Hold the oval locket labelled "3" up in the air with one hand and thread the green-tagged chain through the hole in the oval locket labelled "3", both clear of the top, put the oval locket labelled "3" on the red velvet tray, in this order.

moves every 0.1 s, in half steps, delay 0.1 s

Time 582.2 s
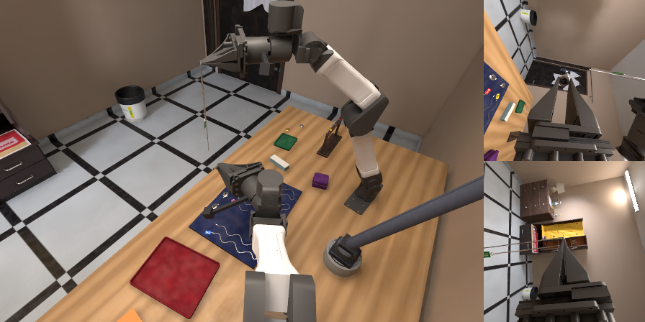C543 R479551383401500485500400500000 L487622378456501590500400501018

R504518480500496496500 L495496498502498499500
R509514481500496496500
R509512481500496496500 L497500497498498501500
R509510481501496497500
R507508486499496498500 L497498497
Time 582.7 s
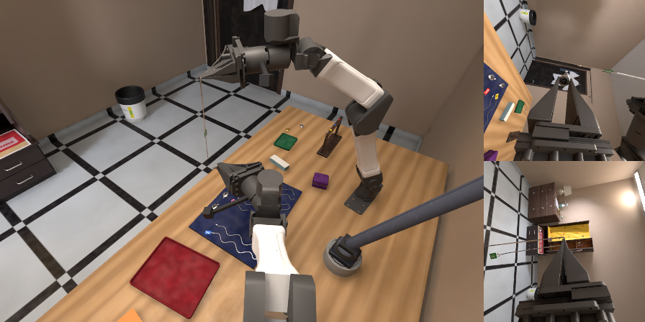C543 R480557379402505482495400500000 L486622378455500590500400500018

hold
hold
L497496497
hold
hold
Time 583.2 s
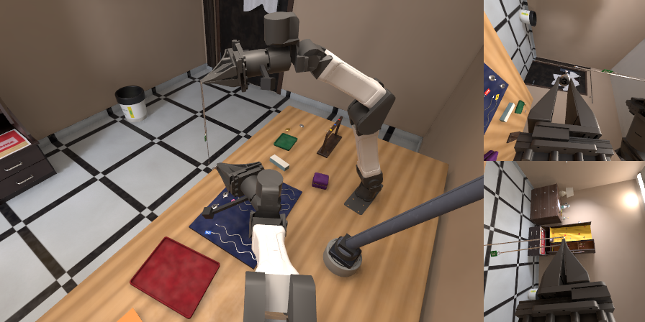C543 R480558379402507481493400500000 L486622378455500589500400500018

hold
hold
hold
hold
hold
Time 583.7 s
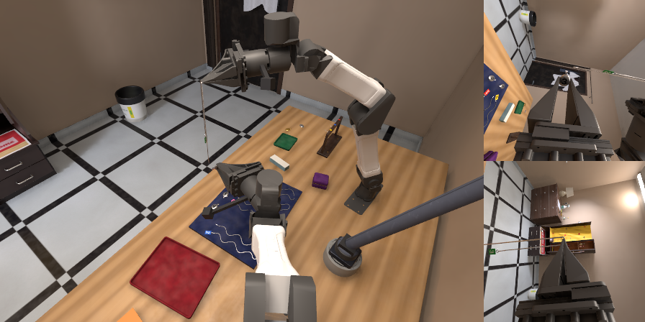C543 R480558379402507481493400500000 L486622378455500589500400500018

hold
hold
hold
hold
hold
